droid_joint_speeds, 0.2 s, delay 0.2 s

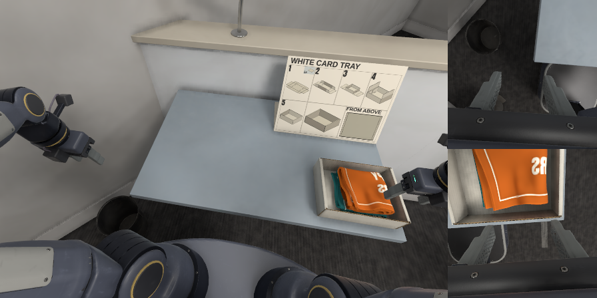R joints -2 -1 -30 111 -18 55 -22, 339 -409 186, 12 0 -99, 2 -100 0, 74. L joints -15 -15 -44 113 -26 61 -21, 287 437 212, 17 0 -99, 1 -100 0, 55. Torso joints 490. Base. Camera 43 13 694, 58 11 -81, 18 -98 0

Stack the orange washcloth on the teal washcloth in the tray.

[-0.01, -0.38, 0.11, 0.12, -0.13, 0.17, 0.10, 0.29, 0.00, 0.00, 0.00, 0.00, 0.00, 0.00, 0.00, 0.50, 0.000, 0.000, 0.000, 0.00]
